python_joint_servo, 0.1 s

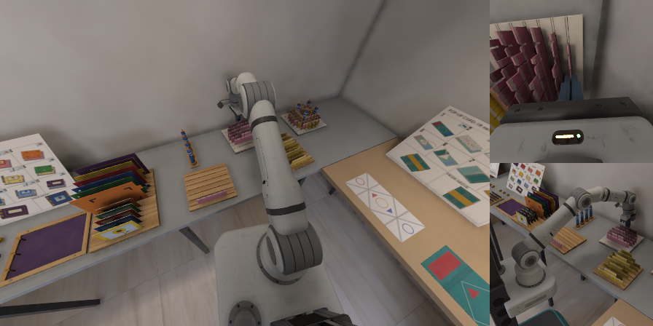R joints -3 57 59 -4 63 78, 768 23 861, 2 -5 -100, 96 29 0, 1. Torso joints 458. Camera -3 136 1482, 60 -12 -79, -19 -98 0
arm.servo_j([-0.050, 0.995, 1.035, -0.062, 1.097, 1.360])
arm.gripper.move(0.001)
torso.move(0.458)

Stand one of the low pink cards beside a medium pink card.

arm.servo_j([-0.040, 1.002, 1.033, -0.031, 1.093, 1.336])
arm.gripper.move(0.000)
